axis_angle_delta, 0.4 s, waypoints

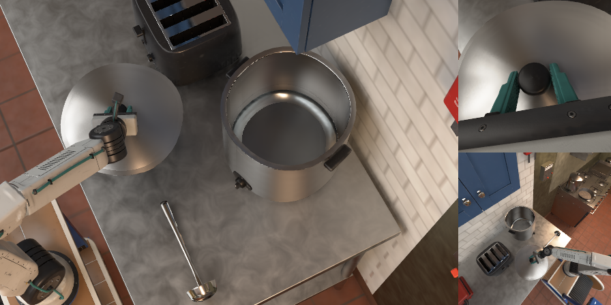R 617 243 206, 29 63 -72, 91 -42 0, 43. Camera 552 -636 2069, 14 32 -94, 90 -44 -2

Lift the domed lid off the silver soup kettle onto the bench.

position: -1.3 1.3 -9.7; rotation: -0.58 0.35 -0.74 0.8; gripper: 3.3
